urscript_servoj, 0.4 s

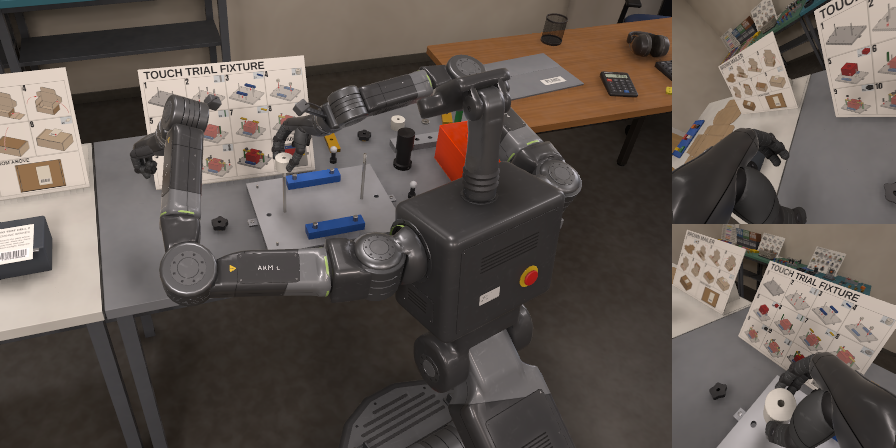R joints 115 4 -87 94 66 -73 105, 491 174 178, 1 42 -91, 100 0 1, 34, tips 15 20 125, 24 69 125, 6 69 125, -11 43 56, -22 42 51. L joints 105 70 -66 97 66 -96 47, 523 450 212, 0 0 -100, -89 -45 0, 61, tips 15 -9 125, 24 -85 125, 6 -84 126, -10 -41 66, -22 -40 59. Torso joints 186. Base. Camera -594 756 1084, 62 -42 -67, -53 -85 4
servoj([2.0113, 0.0726, -1.5237, 1.6487, 1.1593, -1.2682, 1.8289]) # right
rq_move(164) # right
set_thumb([0.015, 0.020, 0.125]) # right
set_index([0.024, 0.069, 0.125]) # right
set_middle([0.006, 0.069, 0.125]) # right
set_ring([-0.011, 0.043, 0.056]) # right
set_little([-0.022, 0.042, 0.051]) # right
servoj([1.8370, 1.2215, -1.1518, 1.6953, 1.1547, -1.6712, 0.8148]) # left
rq_move(94) # left
set_thumb([0.015, -0.009, 0.125]) # left
set_index([0.024, -0.085, 0.125]) # left
set_middle([0.006, -0.084, 0.126]) # left
set_ring([-0.010, -0.041, 0.066]) # left
set_little([-0.022, -0.040, 0.059]) # left
set_torso([0.186])
set_base([0.000, 0.000, 0.0000])

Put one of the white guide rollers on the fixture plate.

servoj([1.9997, 0.0725, -1.5364, 1.6557, 1.1437, -1.2589, 1.8406]) # right
rq_move(203) # right
set_thumb([0.017, 0.036, 0.122]) # right
set_index([0.023, 0.060, 0.124]) # right
set_middle([0.006, 0.062, 0.123]) # right
set_ring([-0.011, 0.044, 0.055]) # right
set_little([-0.021, 0.041, 0.051]) # right
rq_move(95) # left
set_thumb([0.015, -0.008, 0.125]) # left
set_base([0.000, 0.000, 0.0005])
